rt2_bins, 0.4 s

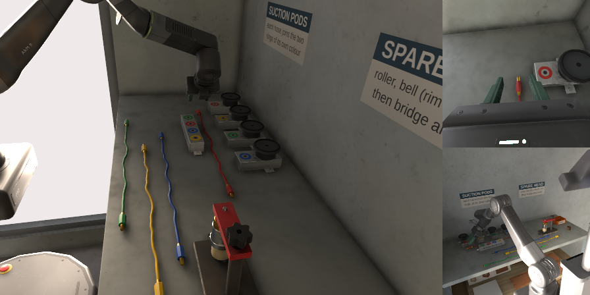R 705 260 73, 1 70 -71, 100 -2 0, 50. Base. Camera 497 -794 483, 24 83 -50, 97 -25 6

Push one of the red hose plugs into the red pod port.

0 130 128 94 131 128 127 187 128 128 128
